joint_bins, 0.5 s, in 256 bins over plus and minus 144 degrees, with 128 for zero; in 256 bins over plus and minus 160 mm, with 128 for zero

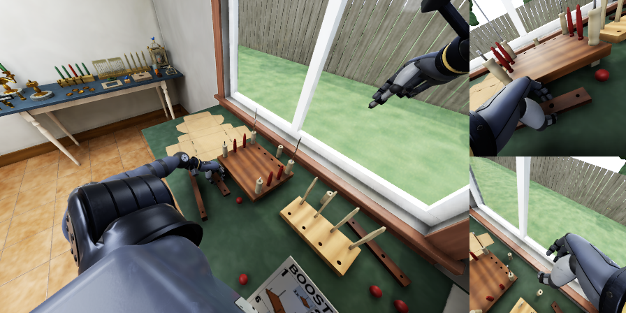R joints 103 11 -75 69 76 -71 61, 645 72 492, -1 38 -92, 99 11 4, 25, tips 15 19 124, 15 74 125, 6 43 74, -10 40 66, -22 39 60. L joints -29 53 13 90 101 -40 -41, 394 453 18, 8 -32 -94, -97 18 -15, 30, tips 16 -22 124, 24 -67 125, 6 -68 125, -9 -40 59, -21 -40 54. Torso joints 728. Base. Head 44 46. Camera 107 56 681, 50 49 -71, 70 -71 0

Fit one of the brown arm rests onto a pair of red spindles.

128 128 128 128 128 128 128 67 128 128 128 128 128 128 128 128 128 128 128 128 128 128 128 114 134 140 141 121 134 150 45 128 129 129 128 127 128 128 128 129 127 127 127 128 127 127 128 128 128 128 128 128
